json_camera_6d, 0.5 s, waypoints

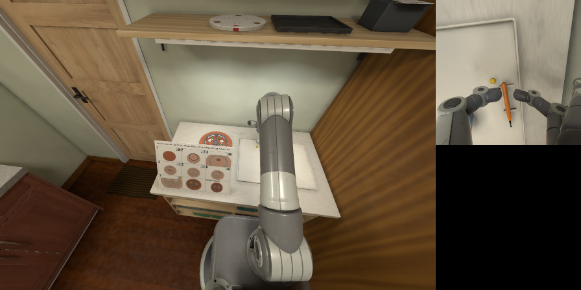R 296 -49 1046, 2 58 81, 30 -78 55, 20, tips 0 -24 158, 30 124 157, 0 19 160, -30 124 157. Base. Camera 1702, 0 -63 -77
{"arm": {"position": [0.296, -0.049, 1.046], "rotation": [-0.953, -0.232, 0.193, 0.301, -0.780, 0.548], "gripper": 0.020, "thumb": [0.000, -0.024, 0.158], "index": [0.030, 0.124, 0.157], "middle": [0.000, 0.019, 0.160], "ring": [-0.030, 0.124, 0.157]}, "base": [0.000, 0.000, 0.000]}

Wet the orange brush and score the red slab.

{"arm": {"position": [0.366, -0.037, 1.036], "rotation": [-0.992, -0.098, 0.080, 0.126, -0.800, 0.587], "gripper": 0.018, "thumb": [0.000, -0.021, 0.157], "index": [0.030, 0.125, 0.157], "middle": [0.000, 0.020, 0.160], "ring": [-0.030, 0.124, 0.156]}, "base": [0.000, 0.000, 0.000]}
